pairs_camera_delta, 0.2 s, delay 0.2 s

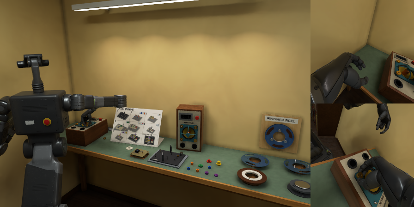R -569 174 2002, 3 96 27, -99 6 -9, 14, tips 15 33 124, 24 63 126, 6 61 126, -9 40 62, -21 39 55. L -873 127 1946, 66 59 47, 42 23 -88, 29, tips 15 -25 124, 24 -68 125, 6 -69 126, -10 -40 66, -21 -39 60. Base. Camera 836, -2 -96 -26

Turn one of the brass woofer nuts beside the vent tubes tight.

R: position x=+1 y=+0 z=-2 rotation rx=+0.9 ry=+35.4 rz=+10.1 grip=-14 thumb thumb_x=+2 thumb_y=+12 thumb_z=-4 index index_x=-2 index_y=-8 index_z=-3 middle middle_x=+0 middle_y=-8 middle_z=-3 ring ring_x=+0 ring_y=+0 ring_z=-3 little little_x=+0 little_y=+1 little_z=-3 | L: position x=+0 y=+0 z=+0 grip=+1 thumb thumb_x=+0 thumb_y=+1 thumb_z=+0 middle middle_x=+0 middle_y=+0 middle_z=+0 ring ring_x=+0 ring_y=+0 ring_z=-1 little little_x=+0 little_y=+0 little_z=+0 | base forward=+0 left=+0 turn_left=+0.0
